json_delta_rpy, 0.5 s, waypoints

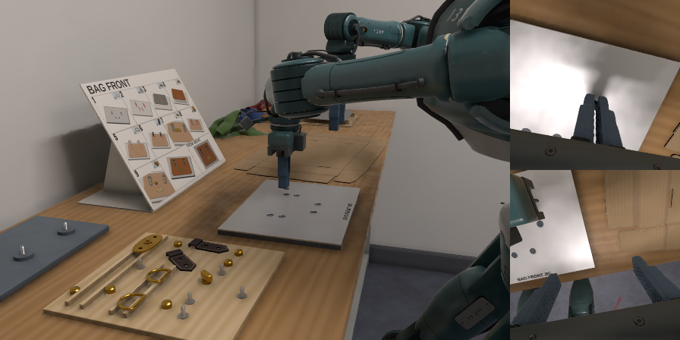R 331 -270 166, 0 0 -100, 0 -100 0, 92. L 430 -162 43, 0 1 -100, 0 -100 -1, 5. Base. Camera 186 831 371, 29 -92 -28, -95 -30 -1

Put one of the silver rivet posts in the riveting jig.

{"right": {"position": {"x": -0.3, "y": 0.0, "z": -0.3}, "rotation": {"roll": -0.2, "pitch": 0.2, "yaw": 0.0}}, "left": {"position": {"x": -0.4, "y": 1.3, "z": -8.8}, "rotation": {"roll": 0.2, "pitch": -0.1, "yaw": 0.1}, "grip": 0.00}, "base": {"forward": 0.0, "left": -0.2, "turn_left": 0.0}}
